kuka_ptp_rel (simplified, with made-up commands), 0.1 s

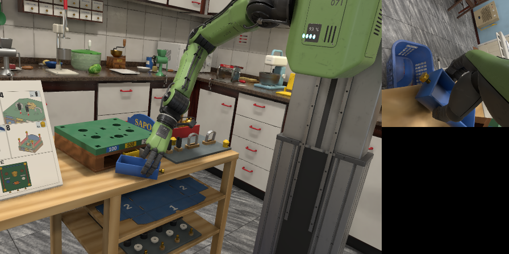R joints -55 62 112 -15 15, 252 -390 830, 19 -35 -92, 76 64 -8, 52, tips 15 14 125, 24 81 125, 6 81 125, -10 43 56. Torso joints 799. Base. Camera 843 248 1225, -74 -61 -28, -66 75 12

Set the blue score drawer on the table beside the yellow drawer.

PTP_REL {A1 -0.02, A2 -0.04, A3 0.03, A4 -0.02, A5 -0.05}
GRIP(37.1)
